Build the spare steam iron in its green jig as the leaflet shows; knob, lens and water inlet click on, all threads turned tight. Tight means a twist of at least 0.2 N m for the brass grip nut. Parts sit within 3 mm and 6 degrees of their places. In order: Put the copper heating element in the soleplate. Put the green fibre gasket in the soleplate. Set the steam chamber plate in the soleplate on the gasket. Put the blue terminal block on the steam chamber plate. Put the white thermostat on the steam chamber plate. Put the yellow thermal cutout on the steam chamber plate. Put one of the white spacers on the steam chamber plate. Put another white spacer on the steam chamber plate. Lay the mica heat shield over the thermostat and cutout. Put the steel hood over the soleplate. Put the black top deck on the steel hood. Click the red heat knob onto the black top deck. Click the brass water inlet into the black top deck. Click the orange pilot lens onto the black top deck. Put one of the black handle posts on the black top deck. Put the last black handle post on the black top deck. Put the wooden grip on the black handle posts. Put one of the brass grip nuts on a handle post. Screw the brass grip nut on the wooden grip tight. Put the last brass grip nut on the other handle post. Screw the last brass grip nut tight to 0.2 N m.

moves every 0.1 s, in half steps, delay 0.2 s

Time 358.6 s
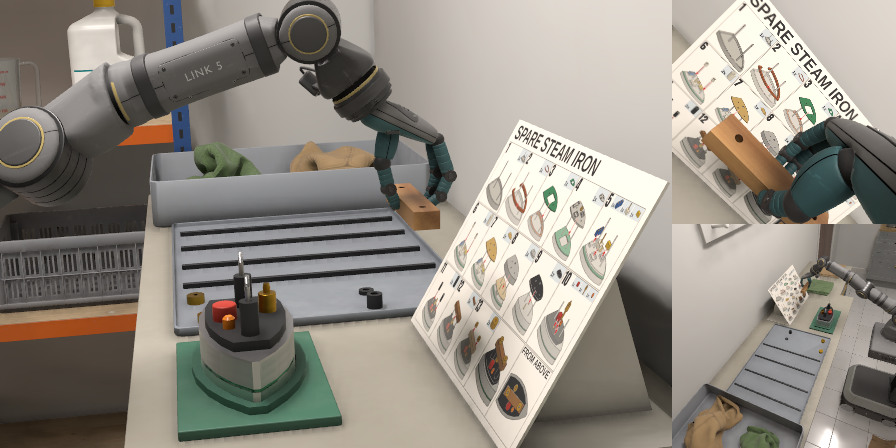C514 R519562528500600500599500516023t513521604i518556605m504557605e422545520

R483502501e454420551
R467504503e437398559
R445510505
R426514510500498500500
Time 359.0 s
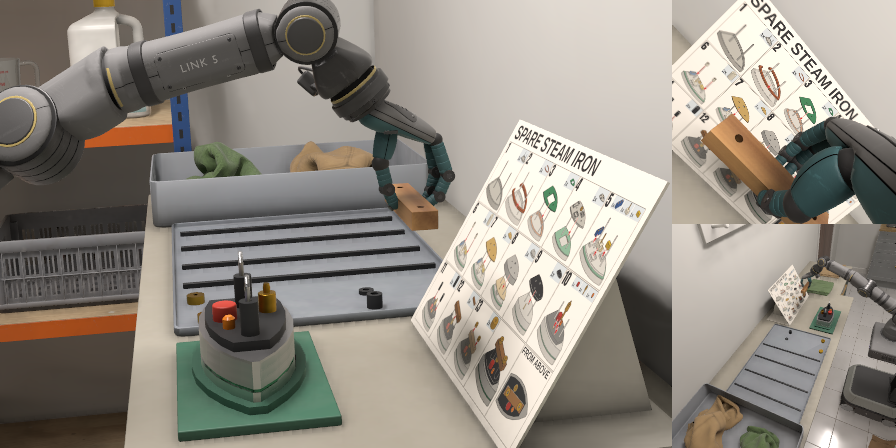C514 R518562528500600500599500516023t513521604i518556605m504557605e419540524

R405520511
R389524514
R379528514501498502500
R374530515
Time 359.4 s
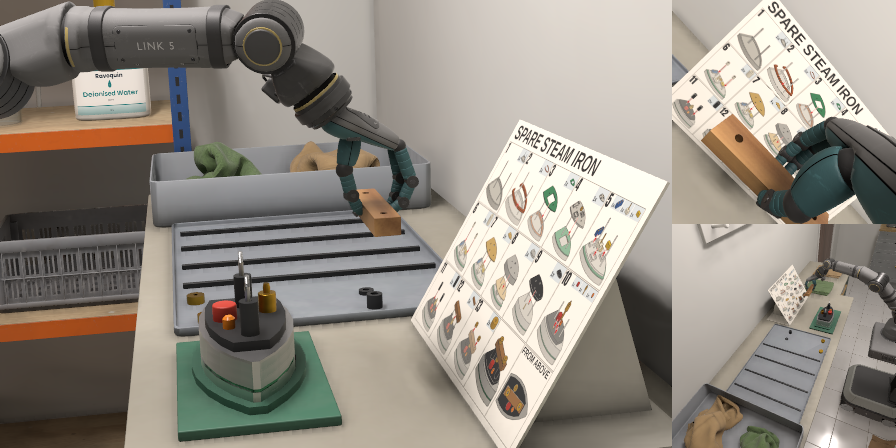C514 R507564529501600500599499516023t513521604i518556605m504557605e406523531

R376530514
R380528513501498504500
R393524513
R409520511
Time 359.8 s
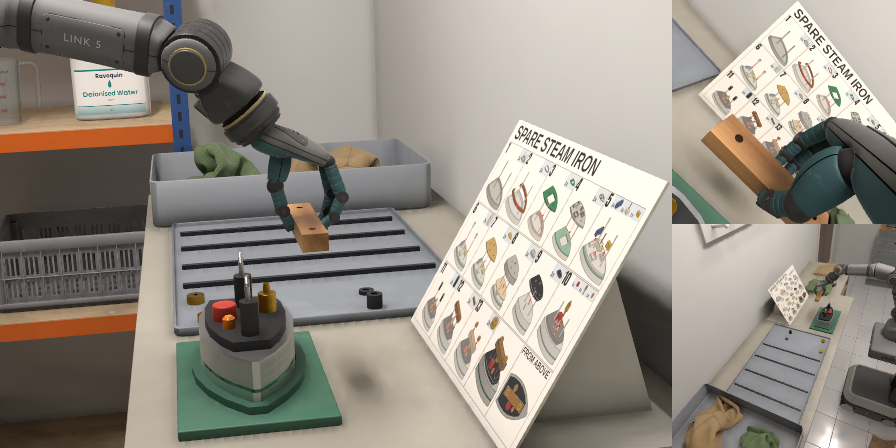C514 R488568532501600500599499517023t513521604i518556605m504557605e387511531

R431516509
R451512506501498502500
hold
hold
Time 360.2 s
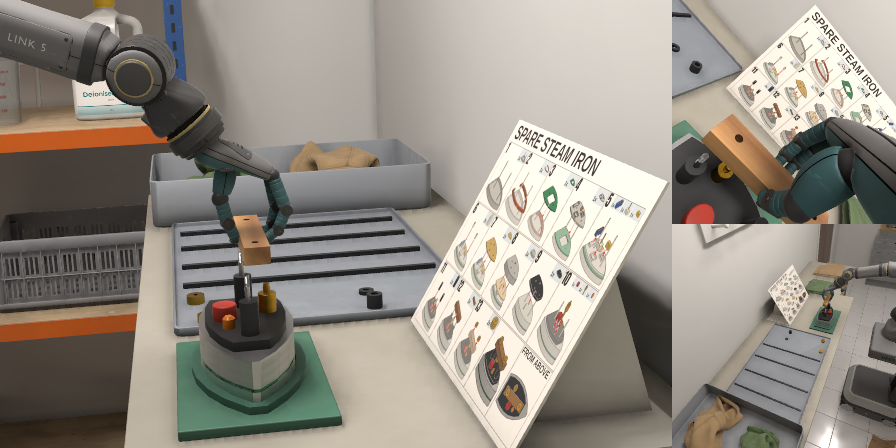C514 R473572534500600501598500518023t513521604i518556605m504557605e372505523

hold
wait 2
R500502500
R501506502498502501500
R502510503
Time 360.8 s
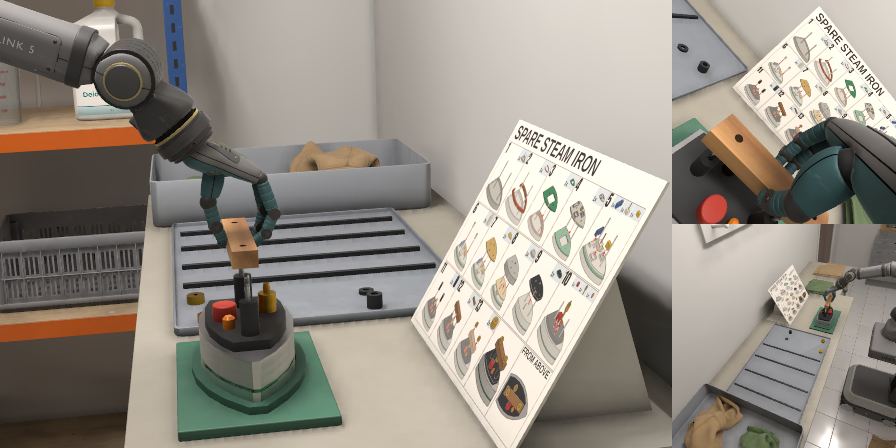C514 R471572534499600501598500518023t513521604i518556605m504557605e370505522

R504514505499502498500
R504514505499502498500
R502514503
R501512502
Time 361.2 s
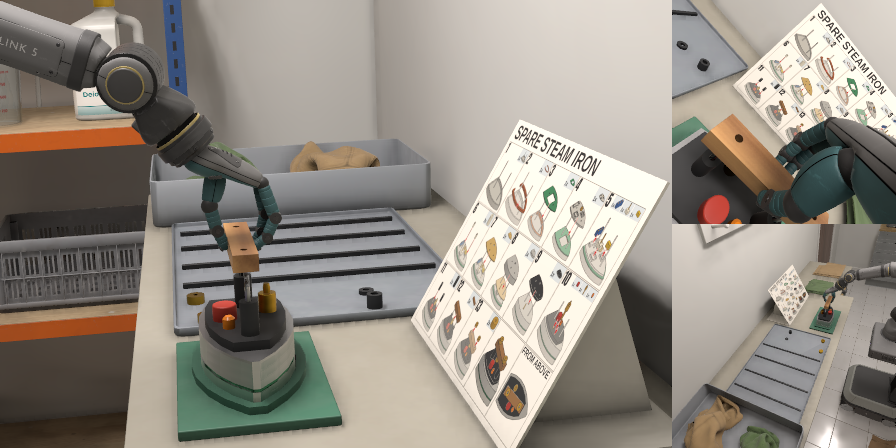C514 R471574534499600500598500517023t513521604i518556605m504557605e371505522

R500512500
R500512500
R500514500t503518495m500492497
R502514499
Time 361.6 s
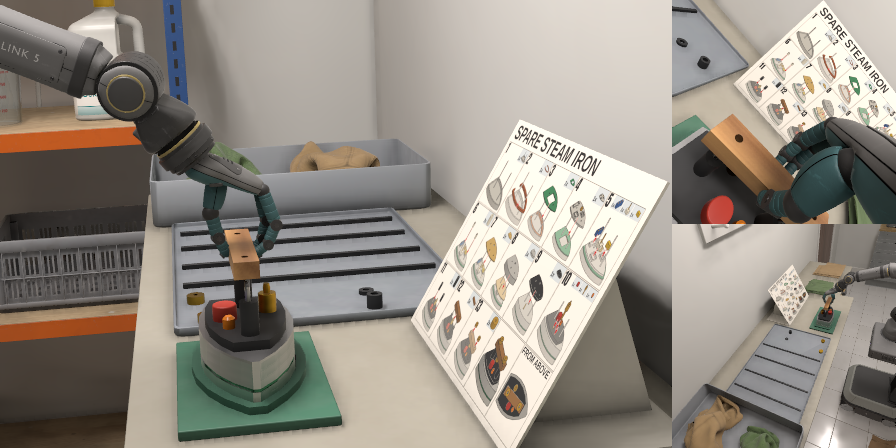C514 R471576535500600500599500517023t513521604i518556605m504557605e371505523

R502514499
R502512499
R499512498
R500512500
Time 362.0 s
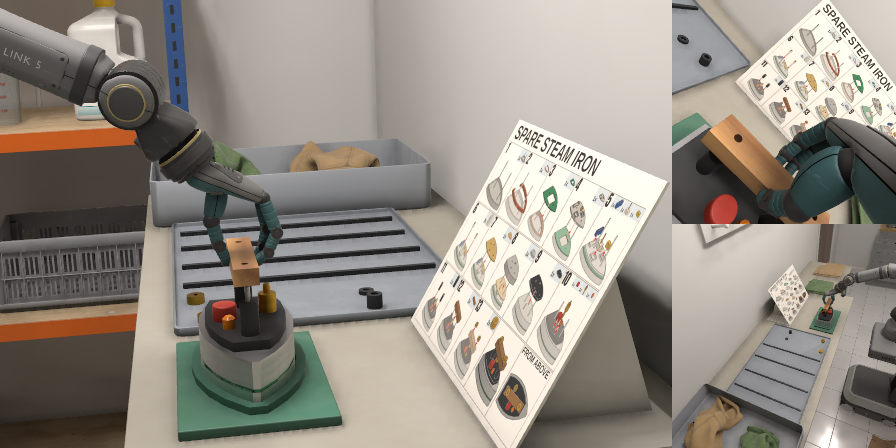C514 R471578535500600500599500517023t514521604i518556605m504557605e372505524

hold
hold
hold
R502506499501500502500
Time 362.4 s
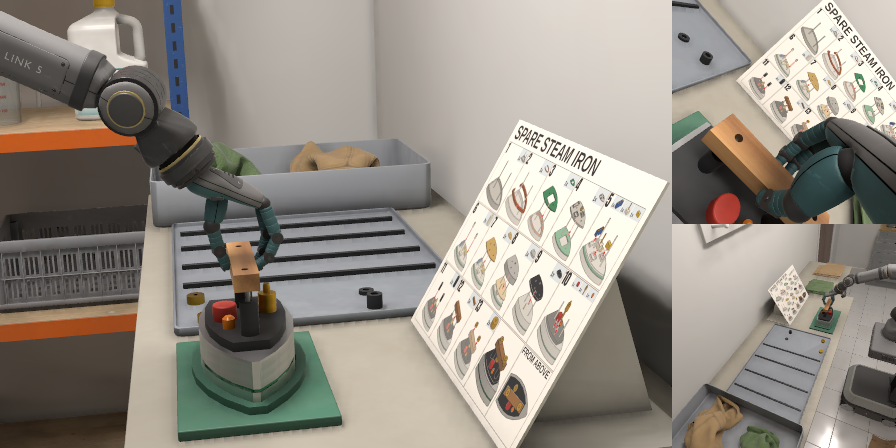C514 R471579535500600500599500517023t514521605i518556605m504556605e373505524

R502510499
R502514499501500504500
R502518499
R500516497t501519494
R500512497500500500500
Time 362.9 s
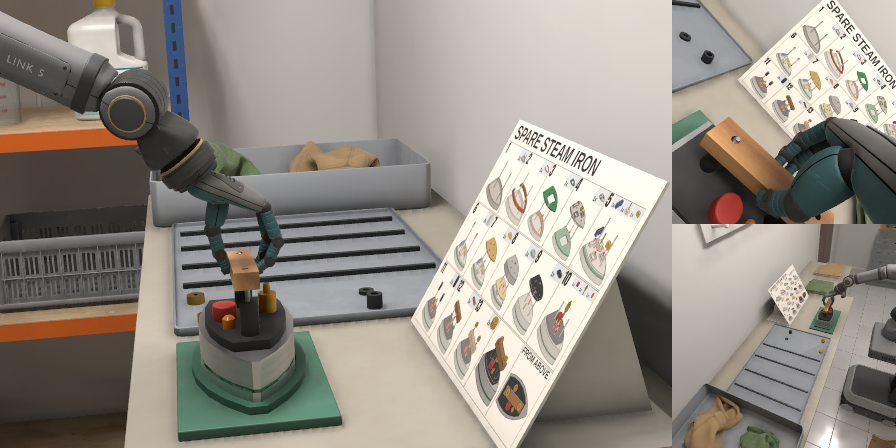C514 R472581535499600500599501517023t514521605i518556605m504556605e374506525

hold
R500504500
R500502500
hold
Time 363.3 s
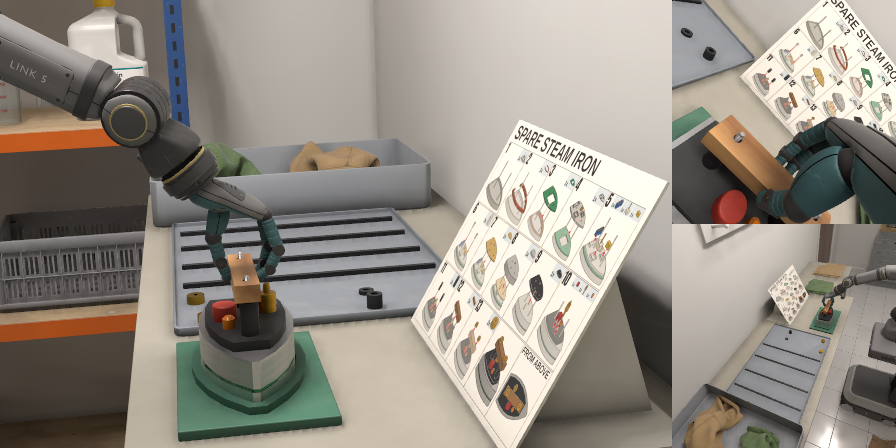C514 R472583535499600500599501517022t514521604i518556605m504556605e374506525

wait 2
Rt500510498i500494499m500496499
Rt500499500i500499500m500499500
Ri500501500m500501500
Rt500499500i500501500m500502500
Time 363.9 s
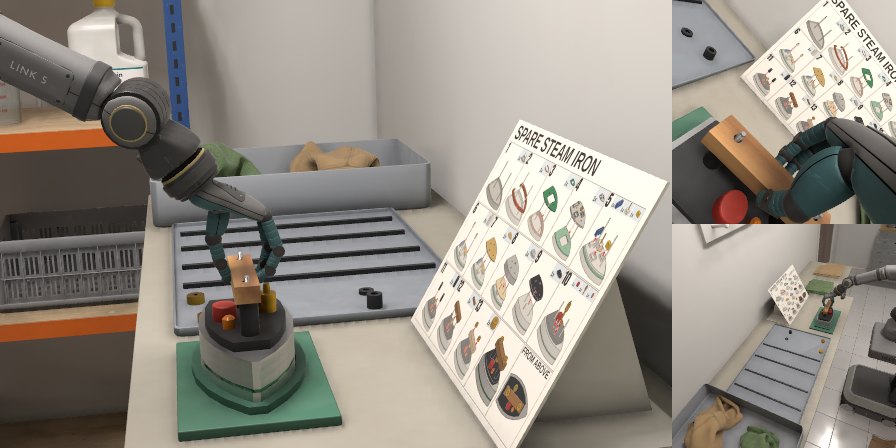C514 R472583535499600500599501517023t514521605i518557605m504557605e374506525

Rt500499500i500502500m500502500
Rt500498500i500502500m500503500
Rt500497500i500503500
hold
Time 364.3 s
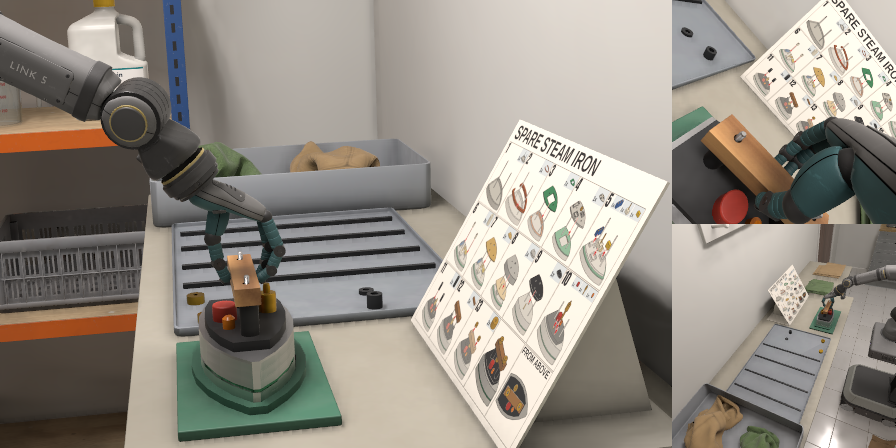C514 R471583535499600500599501517028t514518605i518559605m503560605e374506525

Rm500501500
Rt499499500m500501500
Rt499500500i500501500m500501500
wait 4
R502500499
hold
hold
R502490499
R501480502500498500500
R497464512500496500500
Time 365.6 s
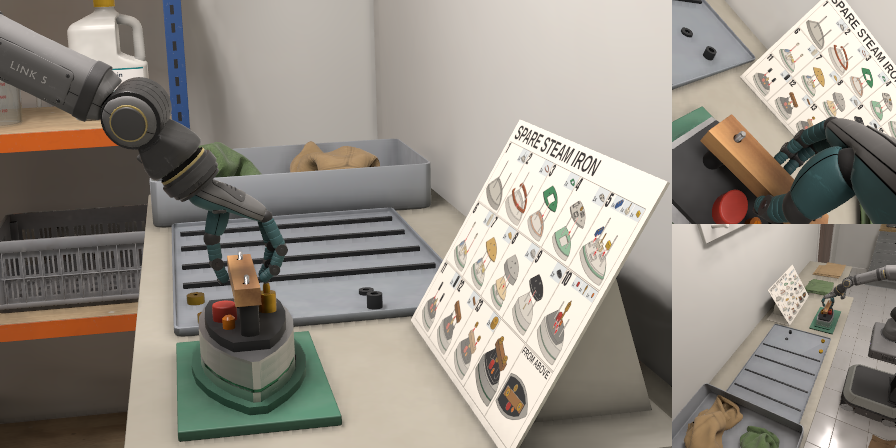C514 R472583535499600500599501517033t513516605i518562606m503562605e374506525

R492456522500492500500
R491452527500492500500
R491460525
R494472518500496500500
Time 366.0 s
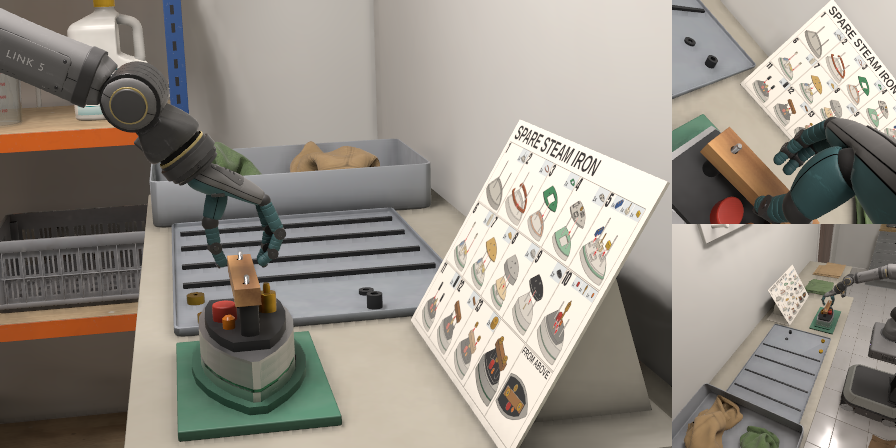C514 R471577538499600500598501520033t513516605i518562606m503562605e372505524

R497486510
hold
hold
hold
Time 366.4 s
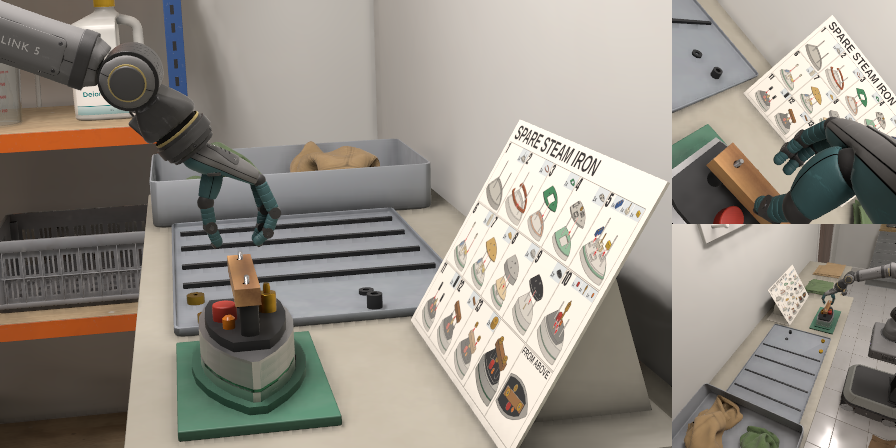C514 R470573540499600500598501522033t513516605i518562606m503562605e371505523

hold
Rt500497501i499504501m500497498
Rt500489501i498513501m500485489
Rt500480500i496521500m501476473
Rt500478498i496521497m502480466
Rt500484497i497513497m501490471
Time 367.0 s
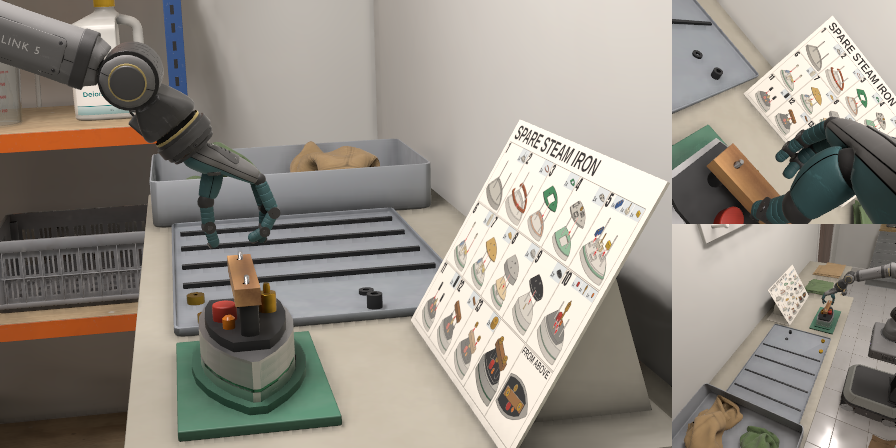C514 R470573540499600500598501522039t513509606i517571607m503552598e371505523

Rm501498484
hold
Rm500500498
Rt500499500m500500499
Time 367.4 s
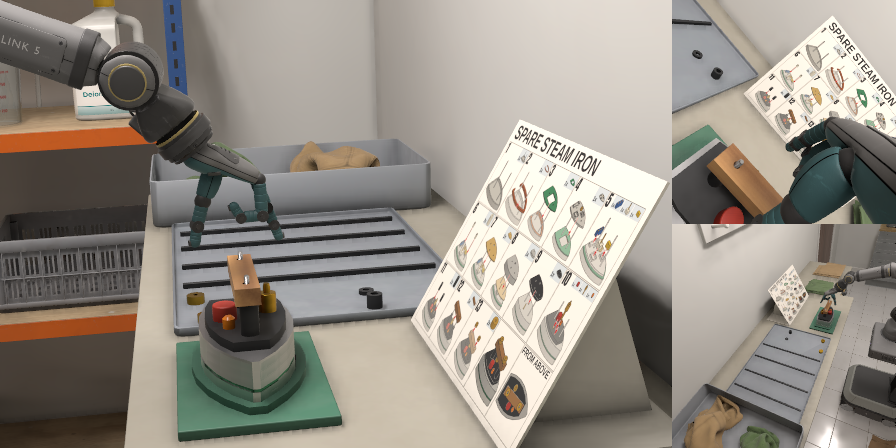C514 R470573540499600500598501522060t513490603i513589604m505537563e371505523

hold
R500500500t500507502i499498501
R496504511500496500500t500514501i499493501
R491512527500492500500t500515501i500489501
R484522548500486500500t500511500i500487501
